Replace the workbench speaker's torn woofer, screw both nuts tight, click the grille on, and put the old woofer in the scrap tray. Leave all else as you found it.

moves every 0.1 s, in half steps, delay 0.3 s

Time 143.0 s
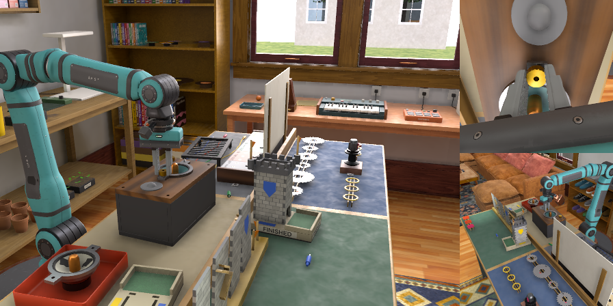C518 R453611538500600499402500520022

R503502500500656500500
R503502500500656500500
R503502500500656500500
R503502500500656500500
R502502501500656500500
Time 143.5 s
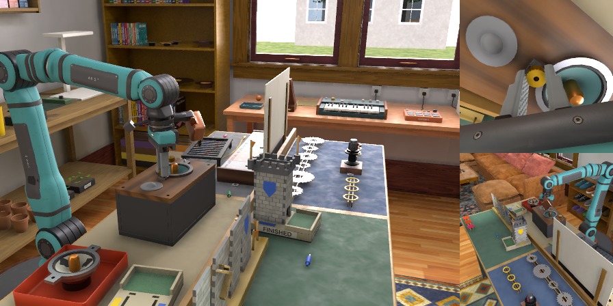C518 R453611538500600500468500595022

R502502501500656500500
R502502501500656500500
R502502501500656500500
R502502501500656500500
R502502501500656500500
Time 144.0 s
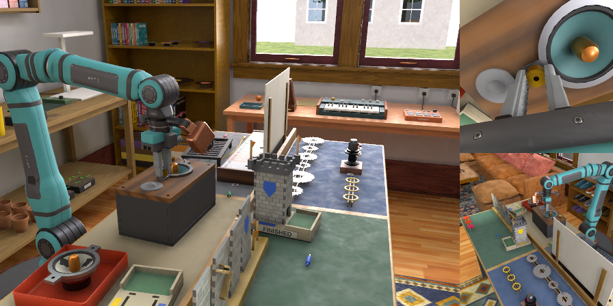C518 R453611538500600500566500575021

R502502501500656500500
R502502501500656500500
R503502500500656500500
R503502500500656500500
R503502500499656502500
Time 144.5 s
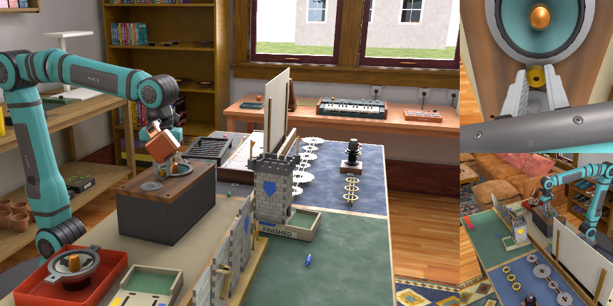C518 R453611538500600500598500480021

R503502500500656500500
R503502500502648501500
R503502500502610501500
hold
hold
